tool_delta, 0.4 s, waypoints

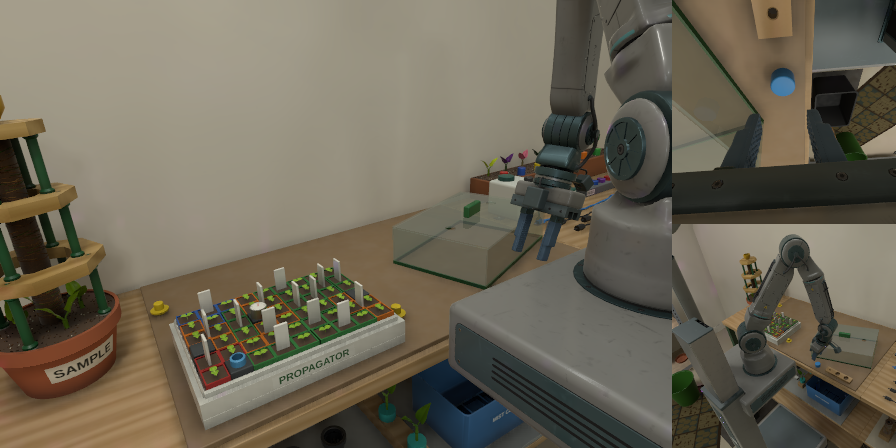R 340 339 730, -30 94 -17, 50 0 -87, 43. Camera 1206, -2 34 94, 100 7 0

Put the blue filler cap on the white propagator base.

R505501510500501501500
